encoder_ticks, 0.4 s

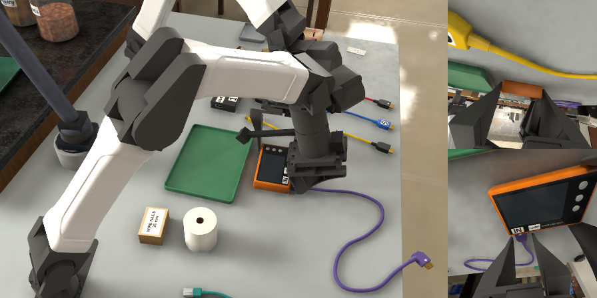R joints 34 39 73 54 102 40, 448 -51 21, 30 -5 -95, 13 99 -1, 36. L joints 26 28 99 36 51 -63, 407 42 16, -7 -67 -74, 99 -10 0, 75. Camera 348 -591 654, -6 70 -72, 100 10 1
2431,2497,2883,2660,3207,2499,36,2349,2362,3171,2460,2629,1329,75

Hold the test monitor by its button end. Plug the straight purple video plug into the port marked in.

2431,2496,2874,2667,3206,2499,36,2349,2360,3169,2476,2629,1318,75
